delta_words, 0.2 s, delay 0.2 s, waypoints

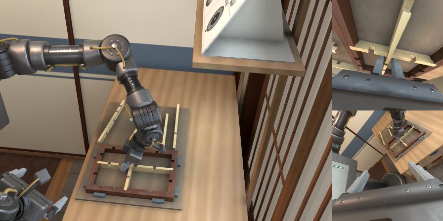R -272 691 552, 10 59 80, 84 38 -39, 110. L -118 983 894, -44 90 4, -10 0 -100, 22. Base. Camera 1804, 2 63 78, 100 -3 0

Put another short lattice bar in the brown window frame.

R near 1 tipaway 0 L right 2 up 38 away 4 tipaway 0 B500500500
